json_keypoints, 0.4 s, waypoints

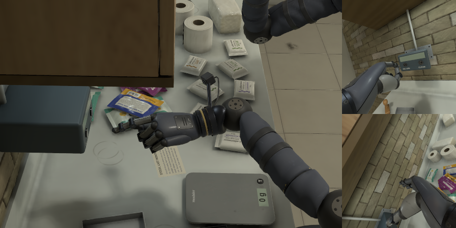R 583 -129 1357, 80 60 -1, 57 -77 -30, 96, tips 15 -12 123, 21 106 124, 4 106 125, -13 107 122, -28 104 102. L 651 231 1132, 74 -7 -67, -61 -48 -62, 0, tips 33 -78 95, 29 -110 121, 5 -41 64, -10 -37 59, -22 -38 55. Camera 565 1100 1917, 1 -77 -63, -100 -2 1
{"right": {"points": [487.0, -200.1, 1358.8, 550.6, -84.0, 1374.2, 616.2, -173.3, 1339.8], "thumb": [14.9, -12.0, 123.1], "index": [21.1, 105.6, 124.2], "middle": [3.9, 106.3, 125.3], "ring": [-12.6, 106.7, 121.6], "little": [-28.1, 104.3, 102.2]}, "left": {"points": [562.1, 239.7, 1212.8, 644.5, 226.0, 1126.1, 656.8, 235.7, 1138.5], "thumb": [32.7, -77.8, 94.6], "index": [28.7, -109.7, 121.3], "middle": [5.4, -40.6, 63.9], "ring": [-9.7, -37.4, 59.0], "little": [-21.9, -37.6, 54.9]}}

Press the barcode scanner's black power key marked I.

{"right": {"points": [486.5, -200.0, 1359.0, 550.0, -83.9, 1374.5, 615.6, -173.2, 1340.2]}, "left": {"points": [562.1, 239.9, 1210.9, 644.5, 225.9, 1124.1, 656.8, 235.6, 1136.5], "thumb": [33.1, -78.6, 94.5], "index": [28.7, -109.6, 121.1], "middle": [5.4, -40.6, 63.8], "ring": [-9.6, -37.3, 58.8], "little": [-21.3, -37.7, 55.0]}}
